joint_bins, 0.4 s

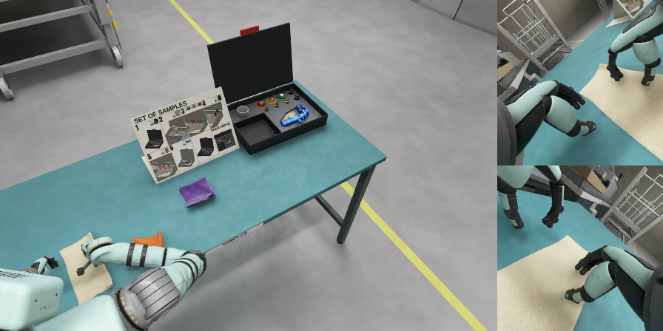R joints 28 33 -42 116 41 -84 77, 446 -77 22, 3 20 -98, 98 18 7, 38, tips 9 13 105, 18 64 106, 3 64 106. L joints 59 44 -74 117 46 -80 111, 443 37 51, 4 -20 -98, -98 17 -7, 36, tips 13 -15 104, 18 -63 106, 3 -64 105. Torso joints 285. Base. Camera -341 -273 1180, 57 -34 -75, -51 -86 0

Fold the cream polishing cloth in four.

142 132 135 114 148 137 113 118 131 129 128 128 129 128 128 128 128 142 116 128 101 143 136 107 119 128 129 128 128 127 128 128 127 128 128 128 128 128
